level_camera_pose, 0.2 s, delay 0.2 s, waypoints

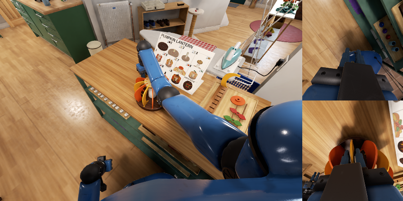R -38 589 630, 0 100 -1, 86 0 50, 21. L -252 792 153, -5 93 37, 99 0 13, 22. Base. Camera 1561, 0 80 60, 100 0 0
R491647407500600499586500550021 L437698288495593537599500513022 B500500500

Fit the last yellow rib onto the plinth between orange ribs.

R489642410499600500587501550022 L437698288496593537599500512022
